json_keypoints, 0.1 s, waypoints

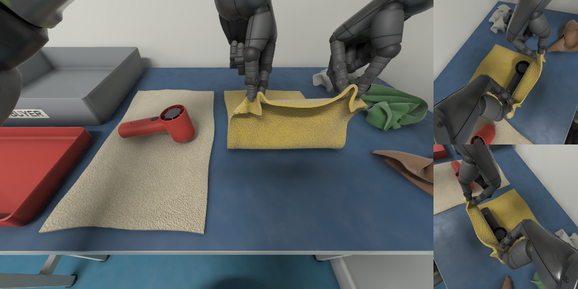R 567 -215 908, -47 0 -88, 78 47 -42, 1, tips 14 30 124, 23 45 124, 7 46 125, -10 43 56, -22 42 51. L 565 -63 907, -48 0 -88, -75 51 41, 0, tips 15 -36 124, 25 -49 125, 6 -50 126, -10 -43 56, -22 -42 51. Base. Head 0 20. Camera 331 -1 1037, 66 0 -75, 0 -100 0
{"right": {"points": [623.1, -214.5, 1014.1, 558.6, -219.5, 912.5, 574.8, -209.9, 903.9], "thumb": [14.0, 30.1, 123.6], "index": [22.5, 45.1, 123.9], "middle": [6.6, 46.4, 124.8], "ring": [-10.4, 43.0, 55.7], "little": [-21.8, 41.5, 50.8]}, "left": {"points": [622.1, -63.6, 1012.1, 557.4, -58.3, 910.7, 572.5, -68.6, 902.5], "thumb": [14.9, -36.2, 124.1], "index": [24.5, -49.0, 125.3], "middle": [6.0, -49.8, 125.9], "ring": [-10.5, -42.6, 55.9], "little": [-21.8, -41.6, 51.0]}, "base": [0.0, 0.0, 0.000], "head": [0.001, 0.348]}

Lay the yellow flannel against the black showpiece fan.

{"right": {"points": [637.6, -215.0, 1012.6, 570.6, -219.1, 912.7, 586.2, -210.4, 903.8], "thumb": [19.2, 64.8, 108.4], "index": [17.5, 31.1, 116.4], "middle": [3.9, 31.1, 114.9], "ring": [-10.6, 42.7, 55.7], "little": [-20.6, 39.7, 52.4]}, "left": {"points": [636.0, -62.7, 1010.8, 568.9, -57.3, 911.0, 584.1, -66.9, 902.2], "thumb": [19.9, -71.7, 107.0], "index": [18.7, -32.6, 117.3], "middle": [4.2, -31.4, 114.4], "ring": [-10.6, -42.3, 56.0], "little": [-21.1, -40.8, 51.3]}, "base": [-0.1, 0.4, 0.000], "head": [-0.009, 0.348]}
